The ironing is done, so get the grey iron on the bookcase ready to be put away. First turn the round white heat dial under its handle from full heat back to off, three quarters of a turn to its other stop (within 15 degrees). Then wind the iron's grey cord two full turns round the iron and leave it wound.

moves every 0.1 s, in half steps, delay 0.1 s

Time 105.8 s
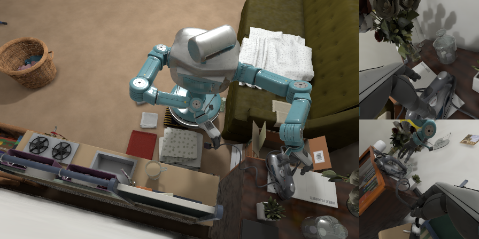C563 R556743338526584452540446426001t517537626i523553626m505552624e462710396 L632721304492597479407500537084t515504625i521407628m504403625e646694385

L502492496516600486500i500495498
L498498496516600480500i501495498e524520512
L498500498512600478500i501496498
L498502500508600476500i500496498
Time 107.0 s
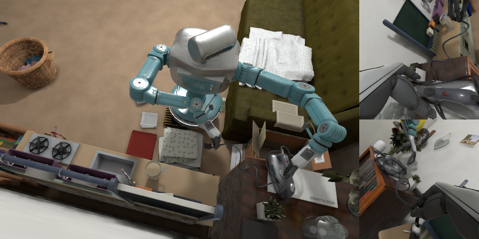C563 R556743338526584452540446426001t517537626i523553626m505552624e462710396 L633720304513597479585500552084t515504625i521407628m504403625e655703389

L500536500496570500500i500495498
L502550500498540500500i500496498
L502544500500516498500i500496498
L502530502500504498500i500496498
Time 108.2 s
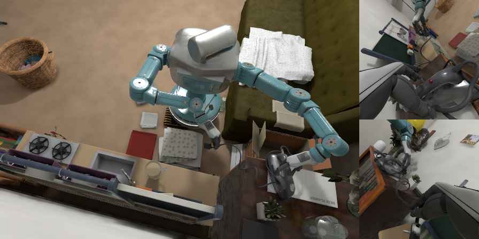C563 R556743338526584452540446426001t517537626i523553626m505552624e462710396 L632731304503596473599500510085t515504625i521406628m504403625e650707382

Lt506482501i501505501m499512500
Lt503477502i503515502m498508502
Lt501477500m499513498
Lt501477499i501515501m500514498
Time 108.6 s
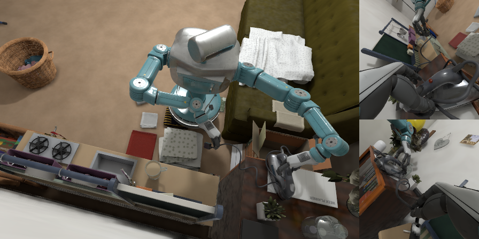C563 R556743338526584452540446426001t517537626i523553626m505552624e462710396 L633731305503596473599500510057t520487626i523417629m503414626e650706382

Lt502477497i499515499m501513497
Lt502477496i499513499m501511498
Lt502478495m500510498
Lt502478494m500510498
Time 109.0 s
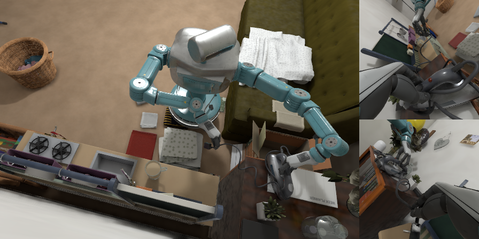C563 R556743338526584452540446426001t517537626i523553626m505552624e462710396 L632731304503596473600499510027t520472626i523432629m504428624e650706382

Lt502478495
hold
Lt502478494
Lt503478494
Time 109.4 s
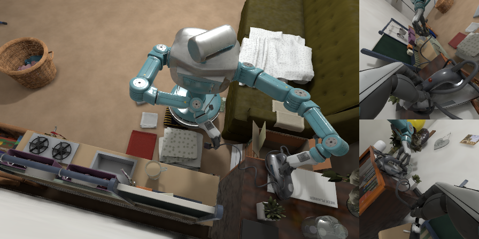C563 R556743338526584452540446426001t517537626i523553626m505552624e462710396 L632731305503596473600499510026t520470627i523432629m503428624e650706382

R488500504502502500500 L500500498500498502500
R428502523512512506500 L500500498500486502500
R370504540522520510500e413466549 L498500498500470500500
R376508539520520510500e417470551 L498500500500454500500
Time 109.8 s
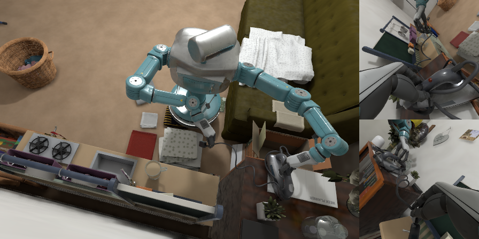C563 R545743341521587456537451421001t517537626i523553627m505552624e457709398 L632731304505596473599499516026t519470627i523431629m504427625e651707383

R418516525514514506500e450486535 L500500498502440502500
R468520510 L502500498504434504500
R502516500500500502500 L500500498504432504500t508479494e524506524
R526516494498496500500 L500500498506432506500t512479494
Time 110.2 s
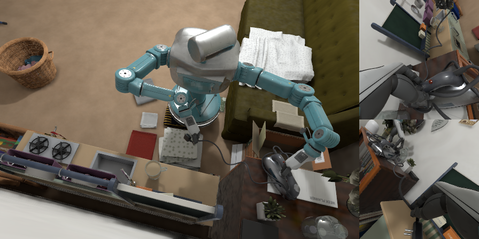C563 R531747345515591461532458415001t517536626i523553627m505552624e445706405 L632731304515597479584499555026t517470627i523432629m504426625e658707390

R534514490496494498500 L500500496508432508500t513479493
R536506490494492498500 L500498496508432510500
R534498492494492498500 L500498496506432512500t510479494m500509498
R536496492494494498500e524500486 L502498498504432516500t505480494i499507499
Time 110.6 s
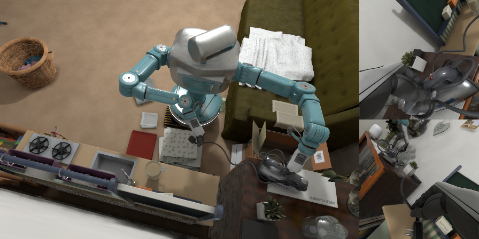C563 R538749344517590459535455418001t517536626i523553627m505552624e449709402 L632731304517598492548499587024t526469626i523431629m504429624e659707392

R538494488494494498500 L502498498504432518500
R544494487492492498500 L504498498504432518500
R550494485490490496500 L502498498502432518500
R558492481490490494500 L504496498498432518500e494496496
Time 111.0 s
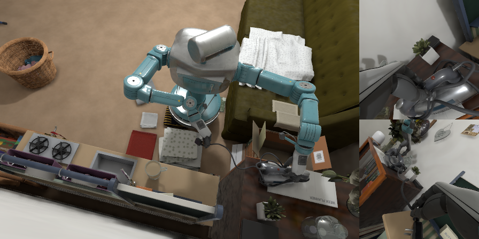C563 R547748341521587456538451422001t517536626i523553627m505552624e455710399 L633731304507600500502500600025t526470627i523432629m504430624e658704392

R566490477488490494500 L506496498496432518500
R574490475486490494500e554518479 L508496494494432518500
R580490473484488492500e558520481 L510496492492432518500
R584484471482488490500e564526481 L512496490490432516500
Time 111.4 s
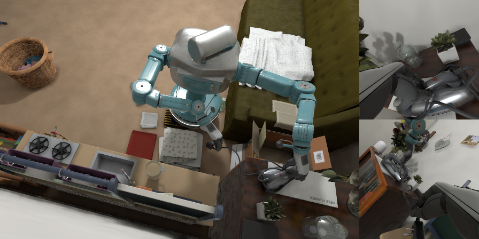C563 R561746336528582450541443429001t517536626i523553627m505552624e464714395 L633731303495600497455500589025t525471627i523432629m504430624e657703390

R588478469482488490500e568526483 L512496490490432514500
R590472467484488490500e574522487 L512496490490432512500
R588466465486490490500e578516493 L512496490488432510500
R582468465490490492500e580504497 L510496490488432508500
